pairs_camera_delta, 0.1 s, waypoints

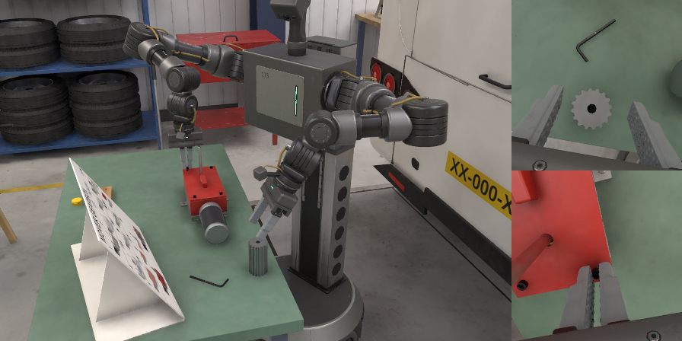R -226 -19 1605, 1 90 44, -97 11 -21, 8. L 6 137 1197, -51 82 27, -24 -43 87, 65. Base. Camera 1633, -1 -90 -45

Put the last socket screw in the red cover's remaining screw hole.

R: position x=+0 y=+4 z=+2 grip=-8 | L: position x=+0 y=-1 z=-1 rotation rx=-0.1 ry=+0.1 rz=-0.2 | base forward=+0 left=+0 turn_left=+0.0
